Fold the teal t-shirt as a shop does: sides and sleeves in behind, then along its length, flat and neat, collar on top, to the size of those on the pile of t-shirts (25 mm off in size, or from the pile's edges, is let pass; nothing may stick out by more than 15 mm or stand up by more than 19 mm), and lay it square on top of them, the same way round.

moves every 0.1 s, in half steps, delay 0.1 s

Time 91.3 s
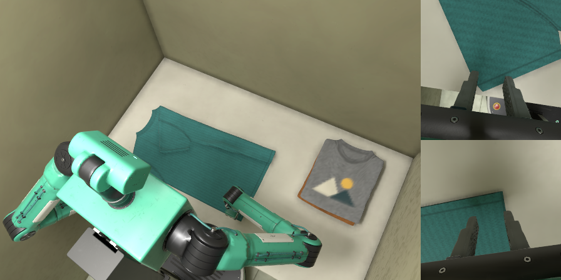C563 R469937370500600500450500413036e527840311 L345936404517594529587500450035e281829338

R502530499 L499528498
R500530497 L499528498
R499528498 L499528498
R499524498 L500522497
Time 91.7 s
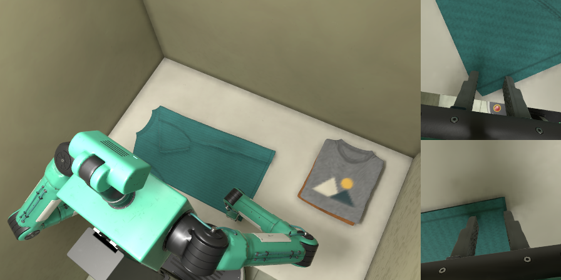C563 R469944370500600500450500413036e525842312 L345943404517594529587500450035e283832339

R499518498 L500516497
R499508498 L499510498
hold
R500506497
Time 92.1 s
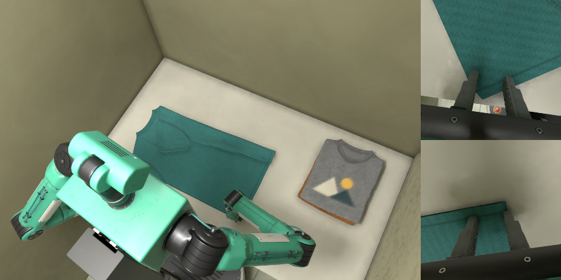C563 R469947370500600500450501413036e523844312 L345946404517594530587500450035e284834339

hold
R500506497500500500490 L499506498501500502490
R503506500500500500490 L499506498501500502490
R504506502498500501500
L497504500498500501503
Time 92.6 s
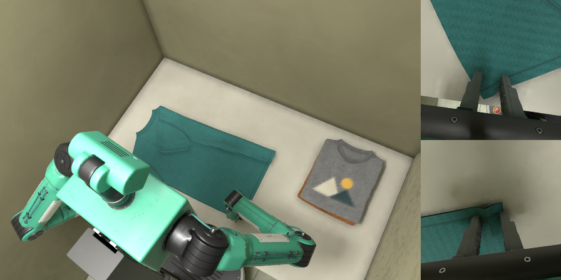C563 R469947370500600501450501413026e523844312 L345946404518594530587500450025e285834339

hold
hold
R503506500500500500503
hold
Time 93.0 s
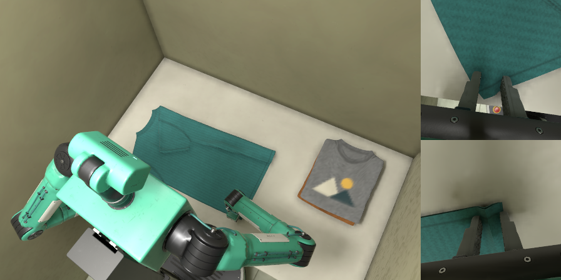C563 R469947370500600501450501413026e523844313 L345946404518594530587499450028e284834339

R502506499497500500497
hold
R502506499500502500500
R502506499500502500509
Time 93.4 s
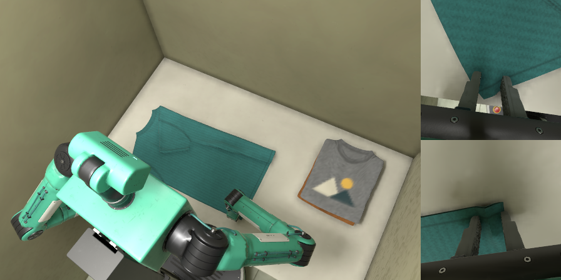C563 R469947371500600500451500413029e523844313 L345946404518594530587499450028e284834339

hold
hold
R504506502500500500490 L498504501501500502490
R505506504500500500490 L498504501501500502490
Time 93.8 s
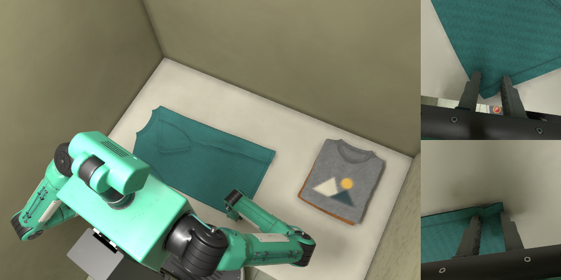C563 R469947371500600501450501413027e523844313 L345946404517594530587500450028e284834339

R505506504
hold
R502506499498500501503
hold
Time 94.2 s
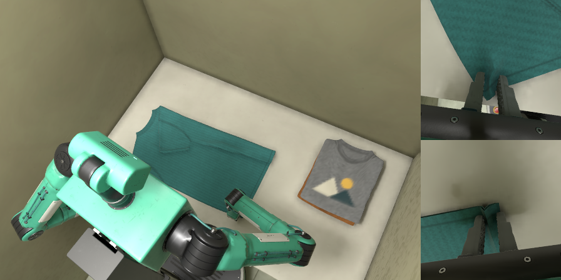C563 R470947371500600501450501413018e523844313 L345946404517594530587500450018e285834339

R503506500
hold
hold
R504506502499500498490 L497504500498500501491
R506506505499500498490 L497504500498500501491
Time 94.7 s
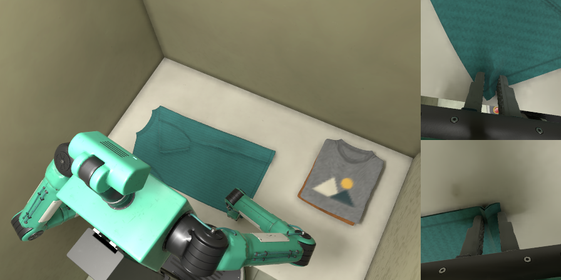C563 R470947371500600500450500413016e523844313 L345946404517594530587500450016e285834339

R504506502500500500500
L498504501501500502503
hold
hold
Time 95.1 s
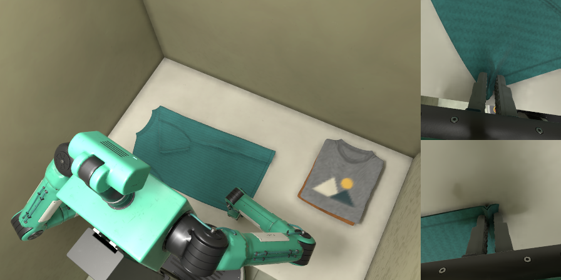C563 R470947372500600501450500413010e523843314 L345946404517594530587500450012e284834339

R503506500500500500503
hold
R502506499499500498497
hold
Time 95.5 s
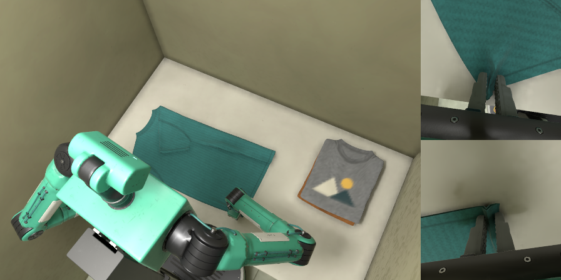C563 R470947372500600501450500413013e523843314 L345946404517594530587500450012e285834339

hold
R503506500500500500490 L500504500500500500488
R505504504
hold
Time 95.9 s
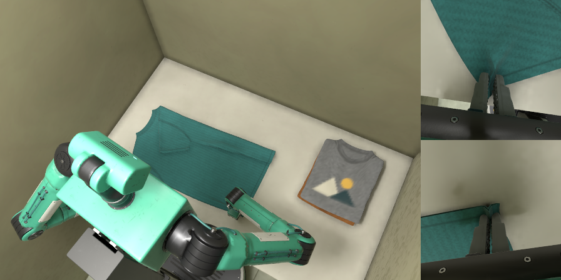C563 R470947373500600501450501413004e523844314 L345946404517594530587500450003e284834339

hold
hold
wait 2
R501500502 L500494500
R501496502498500501500 L500484500
